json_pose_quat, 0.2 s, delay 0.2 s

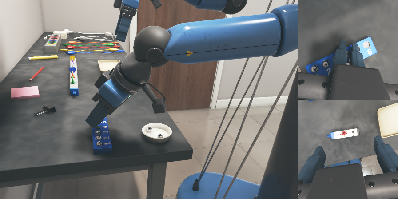R 486 -214 915, 27 2 -96, 7 -100 0, 94. L 538 124 776, 53 -25 -81, -42 -91 0, 11. Camera 478 622 1049, -11 -91 -40, -99 10 6
{"right": {"position": [0.486, -0.214, 0.915], "rotation": [0.003, -0.990, -0.034, -0.136], "gripper": 0.094}, "left": {"position": [0.538, 0.124, 0.776], "rotation": [0.067, 0.929, -0.207, 0.299], "gripper": 0.011}}

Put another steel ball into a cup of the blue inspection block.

{"left": {"position": [0.537, 0.124, 0.773], "gripper": 0.015}}
